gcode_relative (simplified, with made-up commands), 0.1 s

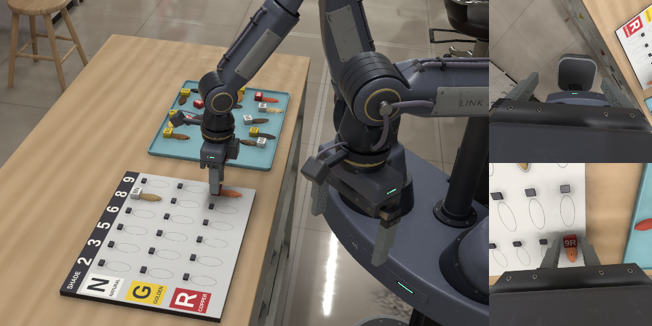R 327 -361 883, 0 0 -100, -73 -68 0, 36. L 432 109 1153, 0 0 -100, 0 -100 0, 110. Camera 952 540 1748, -49 -63 -59, -80 59 3

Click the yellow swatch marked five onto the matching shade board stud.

T1 G91 G1 X-1.0 Y-5.8 Z5.7
